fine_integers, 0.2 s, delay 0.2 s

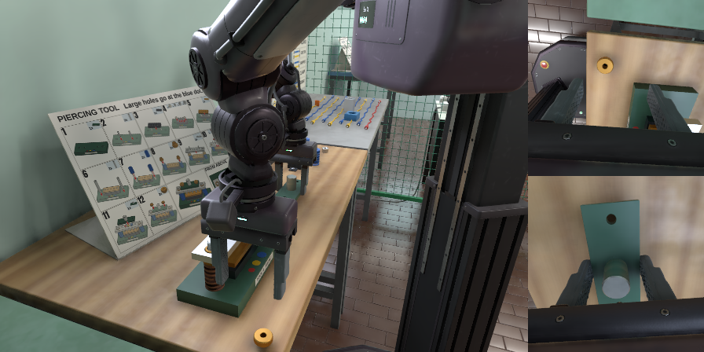R 193 -252 37, 0 0 -100, 85 -53 0, 52. L 364 174 107, 0 0 -100, 85 -52 0, 72. Base. Camera 422 571 427, -17 -90 -39, -98 19 0
19312,-25155,3696,-27476,-15189,9,5170,36377,17395,10737,-27404,-15349,33,7183,0,0,0

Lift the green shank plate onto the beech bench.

19381,-25043,3793,-27447,-15192,-36,4166,36464,17458,10702,-27393,-15364,35,7183,-2,-2,-1
